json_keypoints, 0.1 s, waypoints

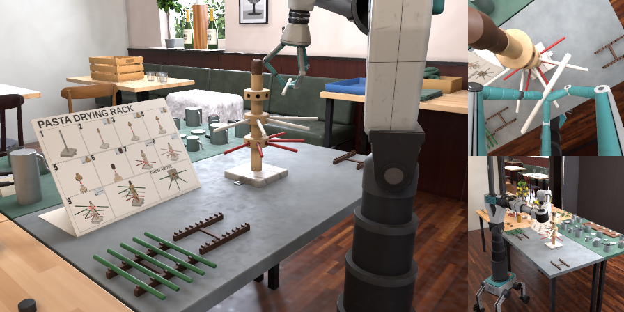R 266 -410 282, 12 -8 -99, -99 -3 -12, 5, tips 0 -14 166, 5 4 167, -6 4 167. Base. Camera 81 817 470, 26 -92 -29, -96 -27 -1
{"arm": {"points": [251.7, -400.1, 400.9, 278.4, -409.1, 283.6, 253.5, -409.9, 280.6], "thumb": [0.0, -13.6, 166.3], "index": [5.0, 3.7, 167.3], "middle": [-5.6, 4.2, 167.3]}, "base": [0.0, 0.0, 0.000]}

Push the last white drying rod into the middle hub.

{"arm": {"points": [244.8, -454.8, 383.1, 269.7, -466.2, 265.9, 249.8, -465.4, 263.3], "thumb": [0.0, -6.1, 162.5], "index": [-3.9, -2.0, 161.4], "middle": [3.1, -1.8, 161.4]}, "base": [-0.1, 0.3, 0.000]}
